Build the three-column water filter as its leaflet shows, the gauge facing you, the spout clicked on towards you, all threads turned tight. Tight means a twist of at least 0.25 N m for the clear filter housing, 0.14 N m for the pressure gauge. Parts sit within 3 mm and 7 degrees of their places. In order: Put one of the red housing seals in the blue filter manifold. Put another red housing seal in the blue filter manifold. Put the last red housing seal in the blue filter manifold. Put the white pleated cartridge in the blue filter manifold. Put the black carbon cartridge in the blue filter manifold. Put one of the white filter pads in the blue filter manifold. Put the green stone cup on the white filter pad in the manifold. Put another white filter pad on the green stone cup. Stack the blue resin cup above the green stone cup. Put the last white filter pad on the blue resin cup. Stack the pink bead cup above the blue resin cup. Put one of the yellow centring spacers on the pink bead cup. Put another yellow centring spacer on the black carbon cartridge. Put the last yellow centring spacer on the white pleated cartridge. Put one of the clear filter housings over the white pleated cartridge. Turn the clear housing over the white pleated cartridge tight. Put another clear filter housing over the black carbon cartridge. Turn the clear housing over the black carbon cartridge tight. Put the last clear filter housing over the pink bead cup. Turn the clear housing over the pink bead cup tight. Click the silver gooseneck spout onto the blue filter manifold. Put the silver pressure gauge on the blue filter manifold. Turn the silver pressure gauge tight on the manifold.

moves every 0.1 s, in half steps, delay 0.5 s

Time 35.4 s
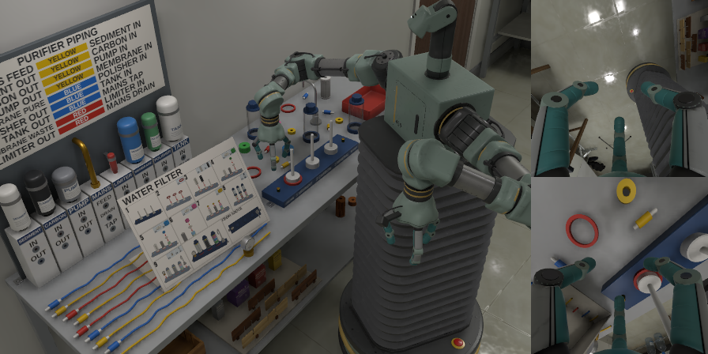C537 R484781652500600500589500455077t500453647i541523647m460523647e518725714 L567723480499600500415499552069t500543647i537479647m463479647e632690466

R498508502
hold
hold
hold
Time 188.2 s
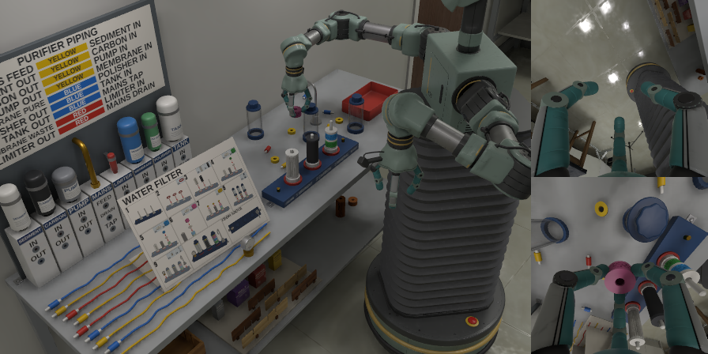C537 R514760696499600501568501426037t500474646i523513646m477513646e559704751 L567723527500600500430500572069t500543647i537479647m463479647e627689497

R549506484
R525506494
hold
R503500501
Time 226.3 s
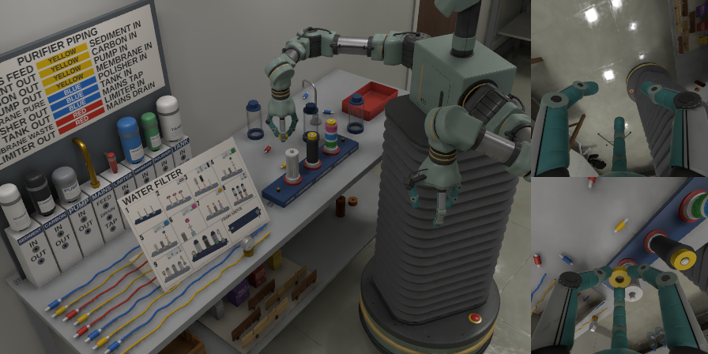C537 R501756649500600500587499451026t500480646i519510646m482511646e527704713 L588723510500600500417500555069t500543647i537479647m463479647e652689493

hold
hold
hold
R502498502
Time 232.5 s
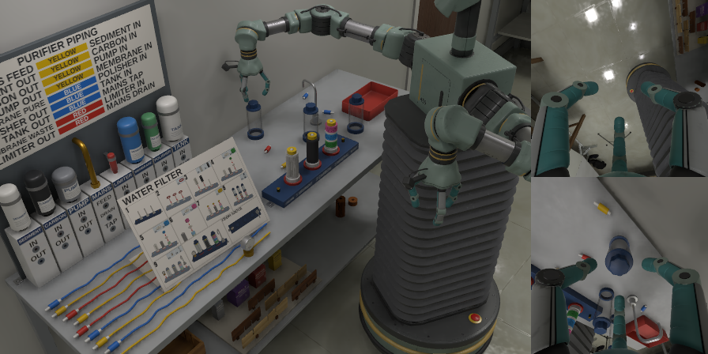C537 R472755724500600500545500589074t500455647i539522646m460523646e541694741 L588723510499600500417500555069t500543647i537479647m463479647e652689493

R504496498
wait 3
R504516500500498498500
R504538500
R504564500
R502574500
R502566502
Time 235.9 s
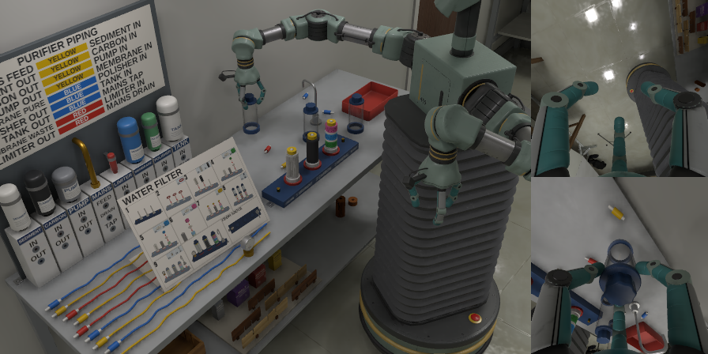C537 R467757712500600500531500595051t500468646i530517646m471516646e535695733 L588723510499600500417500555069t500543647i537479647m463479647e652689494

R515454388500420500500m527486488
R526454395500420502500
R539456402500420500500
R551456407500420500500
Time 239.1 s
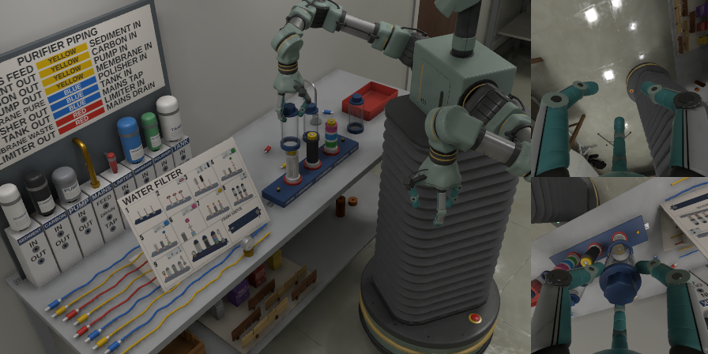C537 R506729639500600501400500508051t500468646i530516646m471517646e531671705 L588723510499600500417499555069t500543647i537479647m463479647e652689494

R502546504
R502564504e484552504
R502584502e482562502
R502596502
R502596502
R502576504
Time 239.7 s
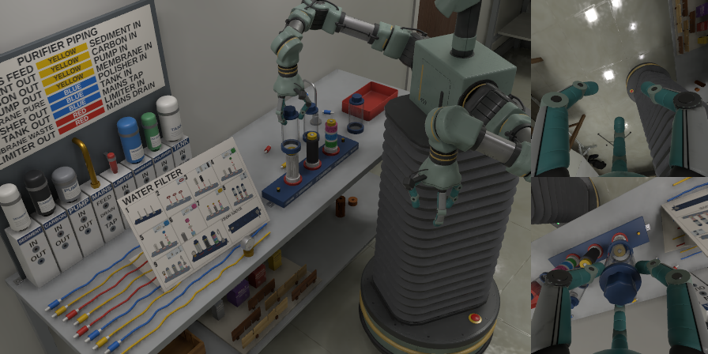C537 R506733639501600500400501508051t500468646i530517646m471517646e530675706 L588723510499600500417499555069t500543647i537479647m463479647e652689493

R502554504
R502532504498500500500
R502522502
hold
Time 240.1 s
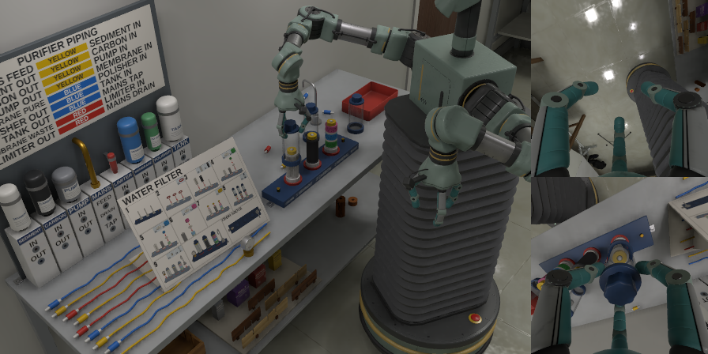C537 R506747639501600500400501508051t500468646i530517646m471517646e527683706 L588723510499600500417499555069t500543647i537479647m463479647e652689493

hold
R500498504
hold
hold
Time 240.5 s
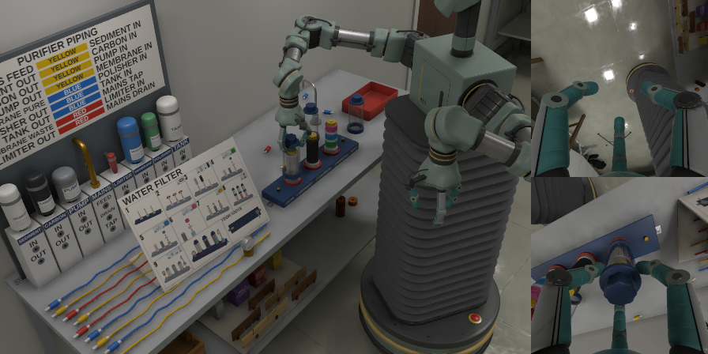C537 R506759639501600500400501508051t500468646i530517646m471517646e526691707 L588723510499600500417499555069t500543647i537479647m463479647e652689493

R500496504500546500500
R500498504500592500500
R500498504500626500500
R500498504500632500500
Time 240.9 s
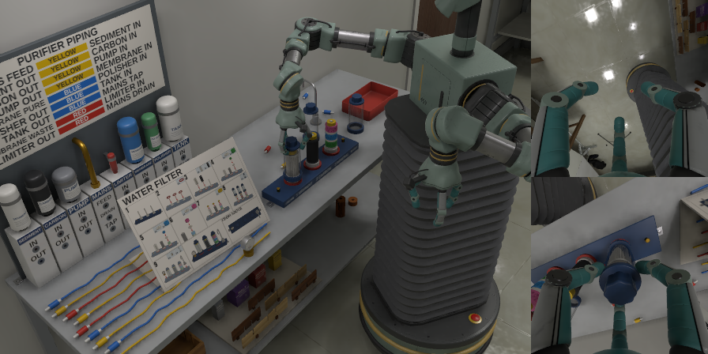C537 R506760639501600499400501508051t500468646i530516646m472517646e526692707 L588723510499600500416499555069t500543647i537479647m463479647e652689493

R498498504500634500500
R499498506500636502500
R499498506500636502500
R501498506500636502500e498532500
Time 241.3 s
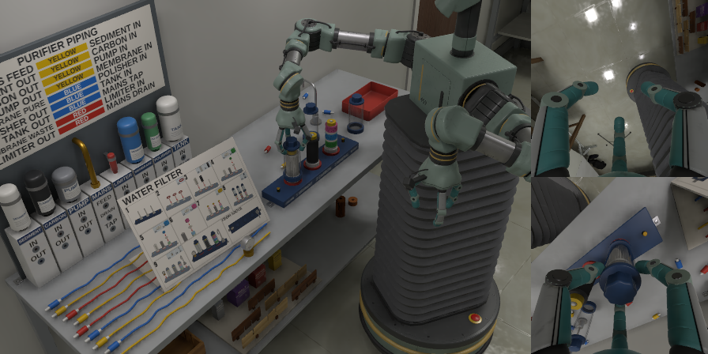C537 R506760639501600499413501550051t500467646i531516646m472517646e525693707 L588723510499600500416499555069t500543647i537479647m463479647e652689493

R501498506500634500500
R501498506500634500500
R501498506500634500500
R501498506500636500500
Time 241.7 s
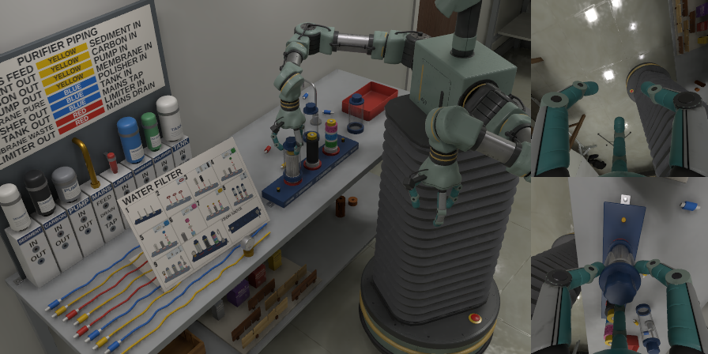C537 R506760639500600499479501598051t500467646i530516646m471516646e525697708 L588723510499600500416499555069t500543647i537479647m463479647e652689493

R501498506500636500500
R501498506500636500500
R501498506502634500500
R503498506502634500500e499534486
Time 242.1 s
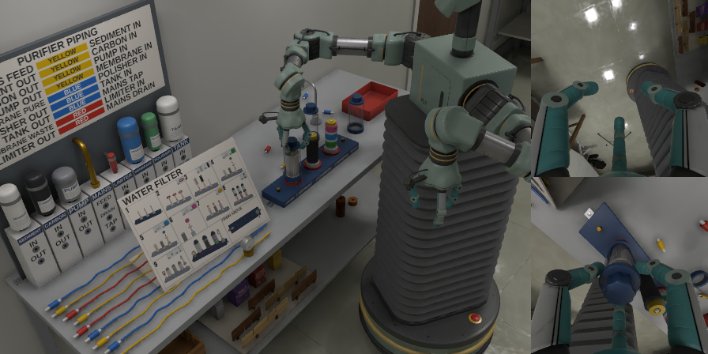C537 R506761639499600499558501581051t500467646i530516646m471516646e525703708 L588723510499600500416499555069t500543647i537479647m463479647e652689493

R503498506500634500500
R503498506500636500500
R503498506500636500500
R503498506500636498500e501520492
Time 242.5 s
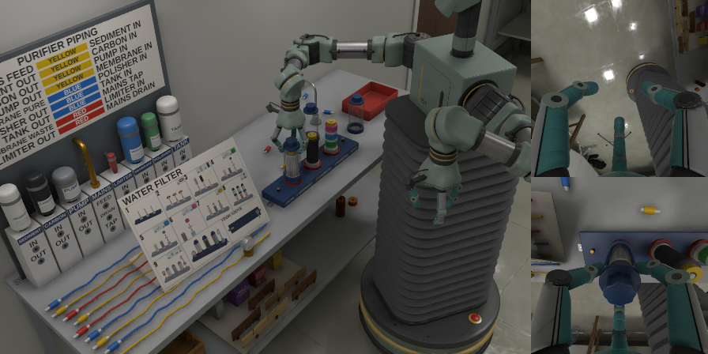C537 R506761639499600500599501511051t500467646i530517646m471517646e525708707 L588723510499600500417499555069t500543647i537479647m463479647e652689494

R503498506500634500500e499508490
R502498504500634498500e500500496
R502498504500634500500
R502498504500628500500
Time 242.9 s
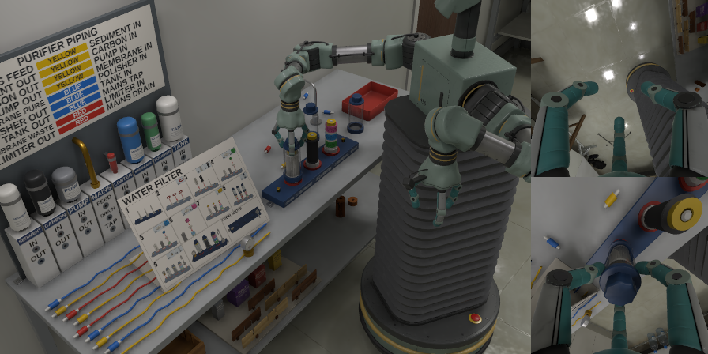C537 R506761639499600501581501442051t500468646i530517646m471517646e525713706 L588723510499600500417499555069t500543647i537479647m463479647e652690494

R502498504500588500500
hold
hold
R502496504500502500500
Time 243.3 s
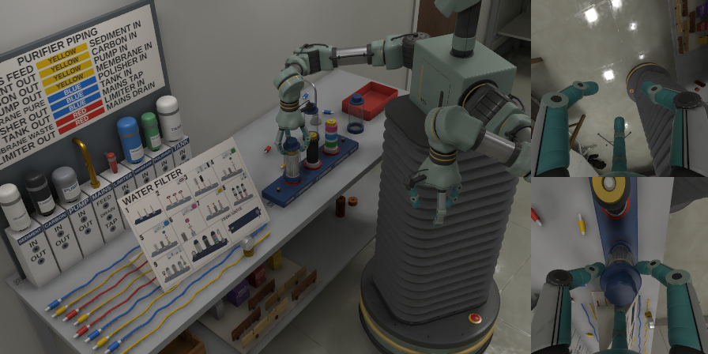C537 R506761639500600501500501400051t500468646i530517646m471518646e525715705 L588723510499600500417499555069t500543647i537479647m463479647e652689494

hold
hold
R500498504t501515495i478488491m520488492
Rt500505498i492496498m507496498
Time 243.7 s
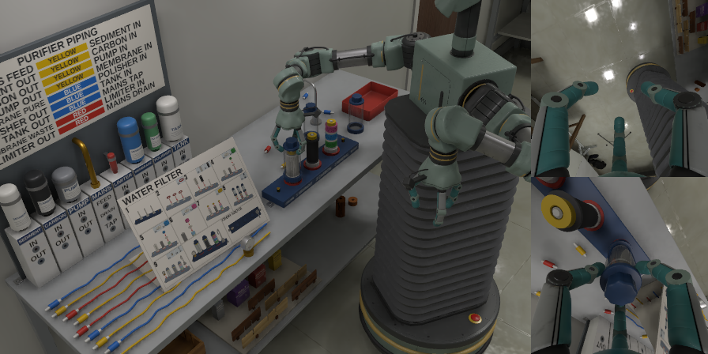C537 R506761639501600501462501407051t500468646i530517646m472518646e526718705 L588723510499600500417499555069t500543647i537479647m463479647e652689494

Rt500499500i501500500m499500500
R502498502t500498500i501501500m498501500
Rt500497500i502501500m497501500
R502498502t500496500i503502500m497502500
hold
Rt500497500i501501500
R502498502500492500500t500498500m499500500
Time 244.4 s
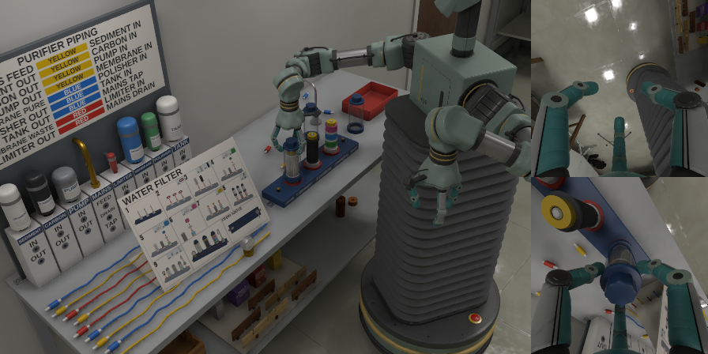C537 R506761639501600501462501408056t500466646i533518646m470519646e525718705 L588723510499600500417499555069t500543647i537479647m463479647e652689493

R502498502500454500500t500498500m499500500
R502498502500410500500
R500496504500378500500m499500500
R502498504500368500500
R502496504500368500500
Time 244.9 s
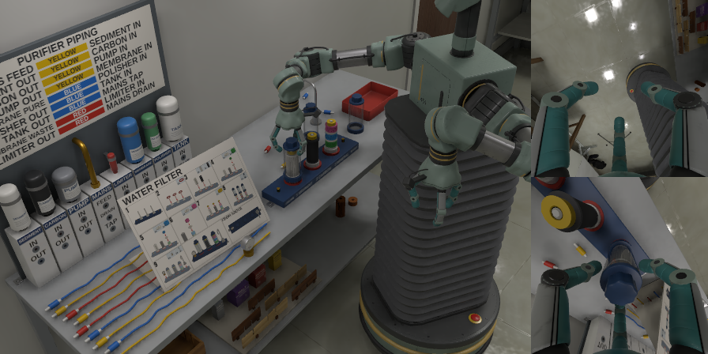C537 R506761639501600501462501407062t500462646i535520646m467520646e525718705 L588723510499600500417499555069t500543647i537479647m463479647e652689493

R502498502500368500500
R500496502500368500500
R502498502500368500500
R502498504500368500500
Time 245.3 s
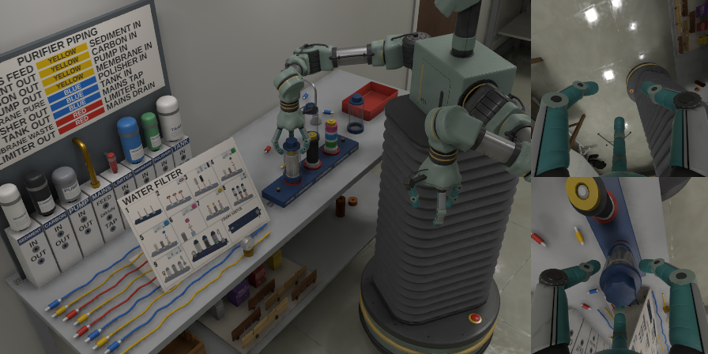C537 R506761639500600501517501401063t500461646i535520646m466520646e525712706 L588723510499600500417499555069t500543647i537479647m463479647e652689493

R502498504500366500500
R500498504500366500500
R500496502500368500500
R502496502500368500500
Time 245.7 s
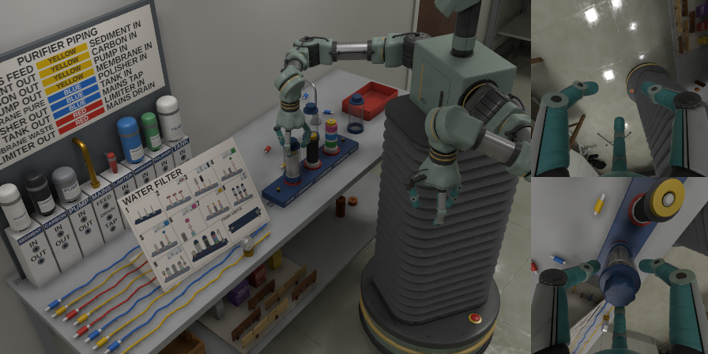C537 R506761639499600501585501447063t500461646i535520646m466520646e525706707 L588723510499600500417499555069t500543647i537479647m463479647e652689493

R502498502500368500500
R502498502500366500500
R502498502500368500500e500488496
R502496502500368498500
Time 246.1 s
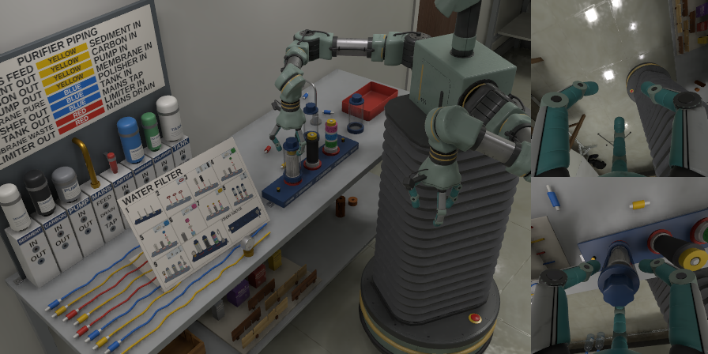C537 R506761639499600501598501517063t500461646i535520646m466520646e525702707 L588723510499600500417499555069t500543647i537479647m463479647e652689493

R502498504500368498500
R500498504500366500500
R500498504498366500500
R500496502498368500500
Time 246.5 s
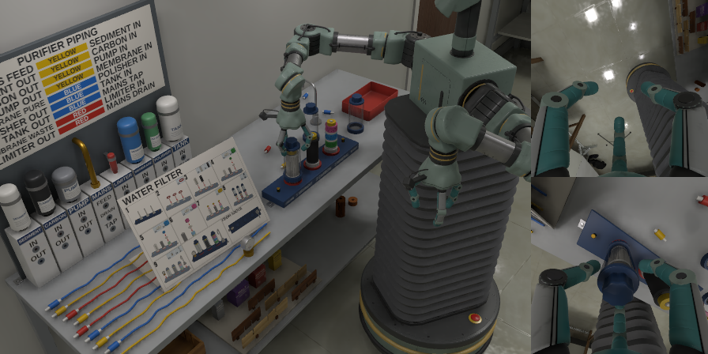C537 R506761639499600500544501590063t500461646i535520646m466520646e525696708 L588723510499600500417499555069t500543647i537479647m463479647e652689493

R500496502500368500500
R502498502500368500500
R502498502500374500500
R502498504500414500500
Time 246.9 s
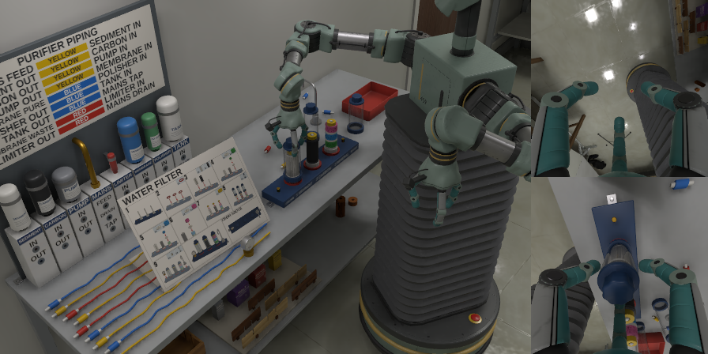C537 R506761639500600499463501593063t500461646i535520646m466520646e526693707 L588723510499600500417499555069t500543647i537479647m463479647e652689493

R500498504500458500500
hold
R502498502
hold
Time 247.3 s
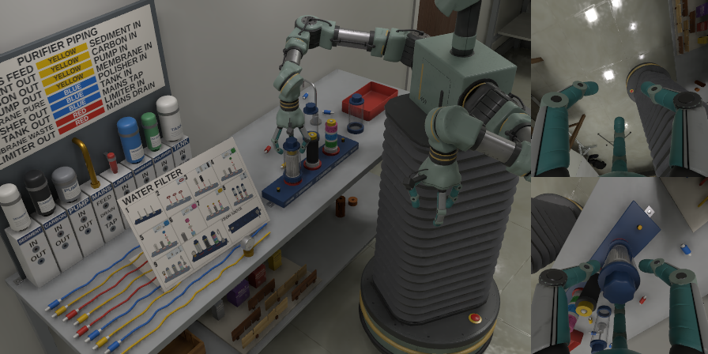C537 R506761639501600499410501544063t500461646i535520646m466520646e526689706 L588723510499600500417499555069t500543647i537479647m463479647e652689493

hold
hold
Rt500508500i493496500m506496500
Rt500502500i497499500m502498500
